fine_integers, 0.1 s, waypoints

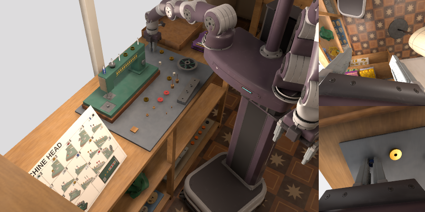R 20 -719 27, 0 -1 -100, -34 94 0, 12. L 293 358 432, 0 0 -100, 0 100 0, 94. Base. Camera 946 574 1230, -41 -54 -73, -79 61 -1
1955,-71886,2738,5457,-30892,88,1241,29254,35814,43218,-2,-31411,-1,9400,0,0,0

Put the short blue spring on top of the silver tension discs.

1975,-71954,3617,5311,-30944,246,0,29304,35820,43206,-1,-31410,15,9400,6,-34,2
